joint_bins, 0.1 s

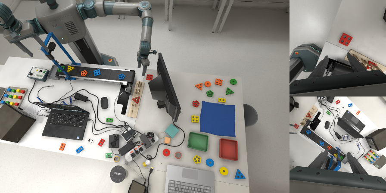R joints 142 21 -104 77 -45 106 -123, 528 -109 545, 0 0 -100, 0 -100 0, 80. L joints 87 68 -91 94 -80 79 -62, 589 446 80, 3 -23 -97, 100 7 1, 78. Torso joints 596. Base. Camera 1360 297 1265, -41 7 -91, 35 93 -9

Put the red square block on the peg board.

128 128 128 128 128 128 128 158 131 125 124 127 122 130 118 155 127 128 128 128
